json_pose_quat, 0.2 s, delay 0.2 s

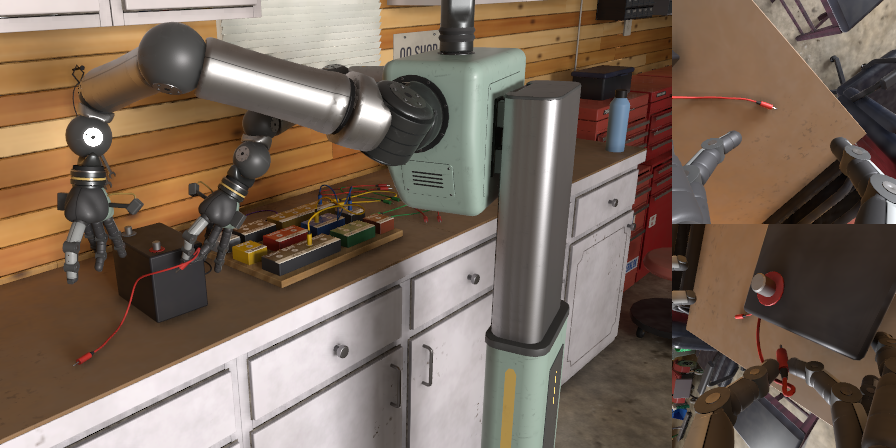R 516 254 144, 34 51 -79, 14 -86 -50, 5, tips 0 -13 144, 23 85 141, 0 10 147, -23 85 142. L 563 470 192, -3 22 -97, -42 88 21, 87, tips 0 55 145, 23 -103 129, 0 -49 147, -23 -103 129. Base. Camera -381 1207 658, 47 -82 -33, -87 -50 -2
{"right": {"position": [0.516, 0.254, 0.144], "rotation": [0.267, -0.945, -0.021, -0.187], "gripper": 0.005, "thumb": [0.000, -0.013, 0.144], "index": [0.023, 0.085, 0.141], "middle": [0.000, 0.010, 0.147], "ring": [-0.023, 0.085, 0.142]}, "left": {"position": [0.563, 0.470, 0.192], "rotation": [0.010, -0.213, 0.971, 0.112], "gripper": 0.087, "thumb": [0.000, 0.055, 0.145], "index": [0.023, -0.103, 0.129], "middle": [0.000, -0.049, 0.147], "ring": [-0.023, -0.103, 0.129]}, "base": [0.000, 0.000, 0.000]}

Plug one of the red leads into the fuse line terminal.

{"right": {"position": [0.516, 0.255, 0.143], "rotation": [0.270, -0.944, -0.023, -0.187], "gripper": 0.000, "thumb": [0.000, 0.011, 0.132], "index": [0.023, 0.079, 0.144], "middle": [0.000, -0.025, 0.124], "ring": [-0.023, 0.089, 0.140]}, "left": {"position": [0.566, 0.474, 0.175], "rotation": [0.037, -0.282, 0.958, 0.027], "gripper": 0.059, "thumb": [0.000, 0.043, 0.142], "index": [0.023, -0.103, 0.130], "middle": [0.000, -0.031, 0.130]}}
